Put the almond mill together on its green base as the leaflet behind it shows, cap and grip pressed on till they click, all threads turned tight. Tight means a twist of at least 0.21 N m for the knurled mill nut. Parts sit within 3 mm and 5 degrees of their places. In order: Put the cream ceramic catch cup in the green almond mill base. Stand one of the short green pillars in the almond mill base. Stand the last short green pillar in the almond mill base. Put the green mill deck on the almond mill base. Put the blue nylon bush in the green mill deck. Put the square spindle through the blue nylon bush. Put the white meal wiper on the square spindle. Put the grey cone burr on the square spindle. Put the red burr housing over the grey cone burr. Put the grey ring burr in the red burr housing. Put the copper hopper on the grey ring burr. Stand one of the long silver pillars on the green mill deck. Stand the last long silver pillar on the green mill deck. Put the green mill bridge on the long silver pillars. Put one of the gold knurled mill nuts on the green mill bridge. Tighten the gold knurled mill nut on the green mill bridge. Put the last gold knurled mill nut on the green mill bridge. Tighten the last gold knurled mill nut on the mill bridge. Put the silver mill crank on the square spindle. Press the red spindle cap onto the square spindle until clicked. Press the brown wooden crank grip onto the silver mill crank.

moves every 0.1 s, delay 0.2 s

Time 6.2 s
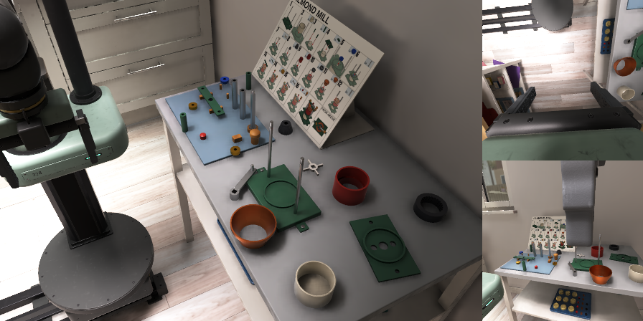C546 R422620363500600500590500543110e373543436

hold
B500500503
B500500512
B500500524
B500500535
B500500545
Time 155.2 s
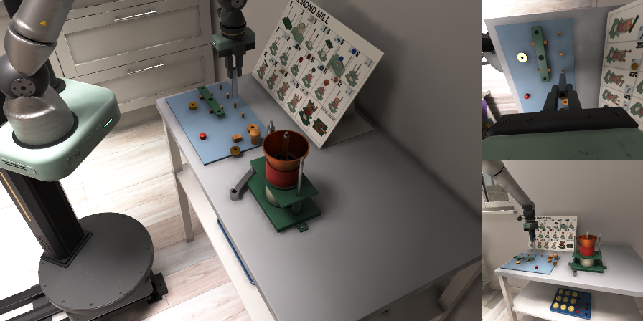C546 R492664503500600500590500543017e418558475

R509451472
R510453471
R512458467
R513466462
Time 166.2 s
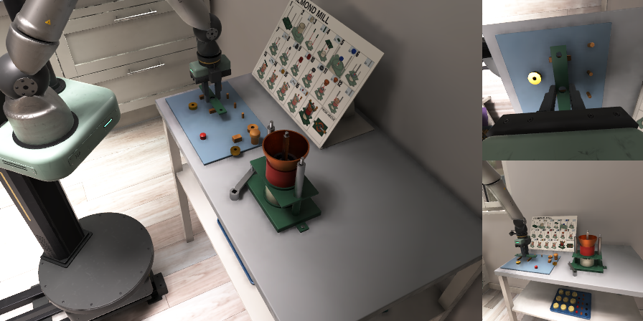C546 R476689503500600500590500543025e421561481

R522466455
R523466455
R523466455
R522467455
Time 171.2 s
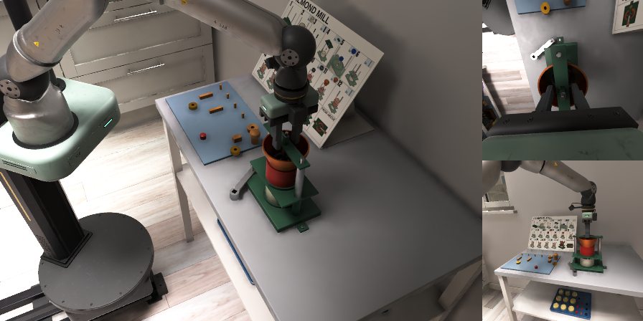C546 R520653415500600500590500543035e436572442

R487479517500484500500
R482488526500476500500
R478495531500471500500
R476501532500469501500
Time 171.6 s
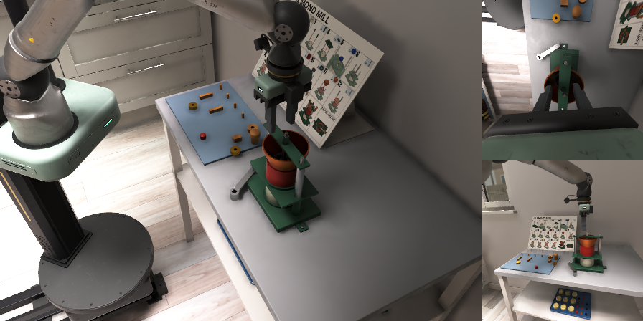C546 R515645423501600500577500564041e429564445

R477512531500470501500
R479523529500472500500
R481535526501475500500
R482545524501477501500
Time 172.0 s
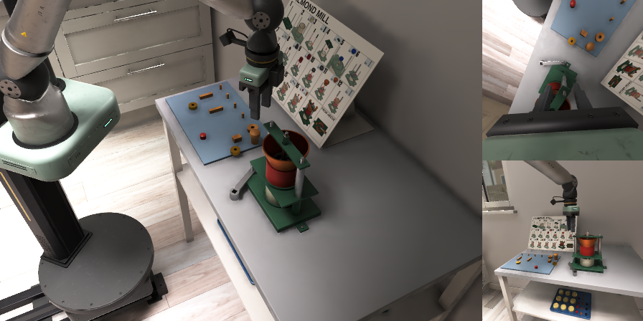C546 R504650436501600499541500591041e421558448

R483550523500478501500
R483550523500478500500
R483549522500479500500
R485546520500481500500
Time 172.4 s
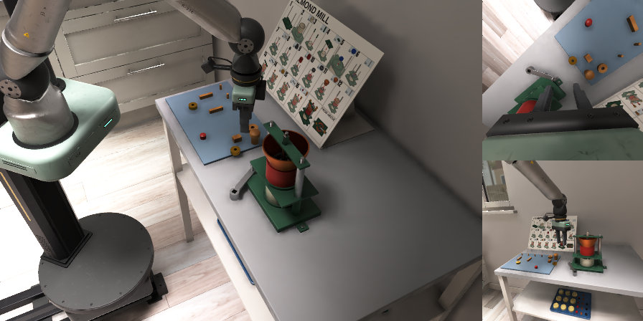C546 R497671447500600500506500600041e424559449

R489538516500485500500
R493528510500490500500
R496517505
R498508501500499500500
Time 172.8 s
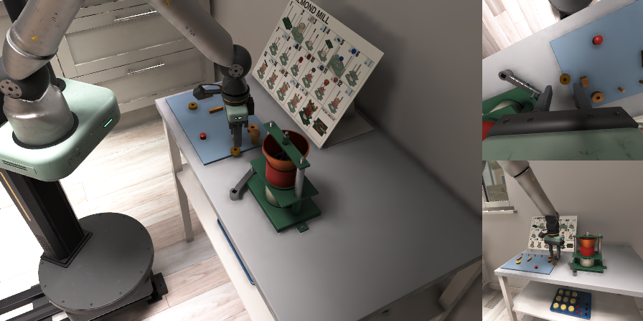C546 R491688454500600500483500599041e430564449

R500503500
hold
R500500500
hold
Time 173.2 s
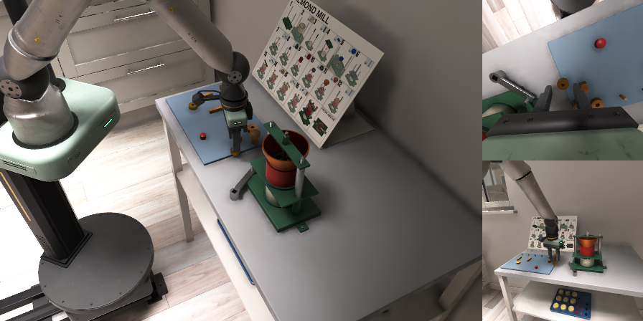C546 R491691454500600500482500598041e431565450

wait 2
R500504500
R501509500
R501515500
R500517500
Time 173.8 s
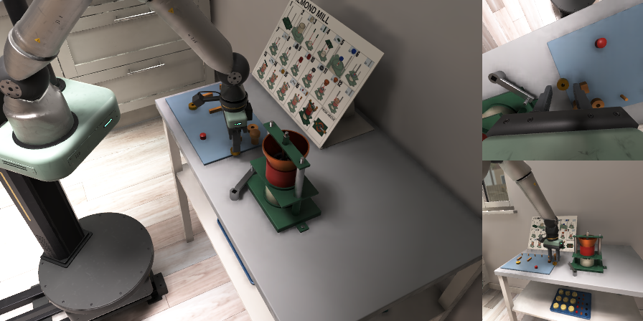C546 R491693454500600500482500598041e432566450

R500513500500500499500
R500508500
hold
hold
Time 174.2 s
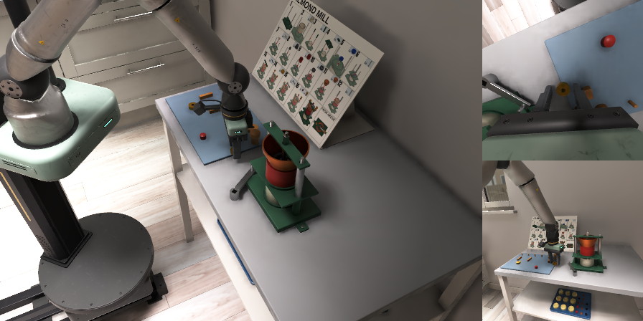C546 R491698454500600500482500598041e435569450

R500500501500500500460
R500500501500500500460
R500500500500500500473
hold
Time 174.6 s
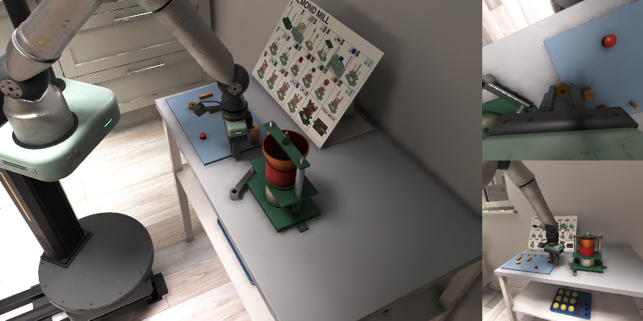C546 R491699454500600500482500598027e435569450

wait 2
R500495500
R500488500
R501475497500498500500
R504463494500495500500
